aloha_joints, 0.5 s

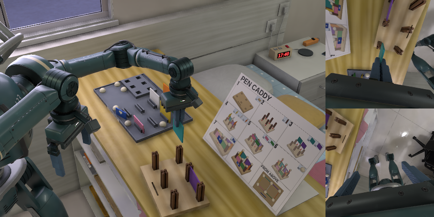R joints 125 21 -89 101 -56 96 -98, 351 -27 332, 0 0 -100, 0 -100 0, 110. L joints 90 57 -76 87 89 -104 -16, 497 349 196, -1 0 -100, -72 -70 0, 3. Torso joints 411. Base. Camera 799 -563 980, -29 74 -60, 93 37 1
[1.575, 0.988, -1.330, 1.515, 1.561, -1.822, -0.274, 0.03, 2.174, 0.359, -1.555, 1.754, -0.972, 1.682, -1.707, 1.00, 0.411, 0.000, 0.000, 0.000]

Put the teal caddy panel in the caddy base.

[1.528, 0.832, -1.345, 1.390, 1.502, -1.758, -0.288, 0.00, 2.174, 0.360, -1.555, 1.755, -0.971, 1.682, -1.706, 1.00, 0.411, 0.000, 0.000, 0.000]
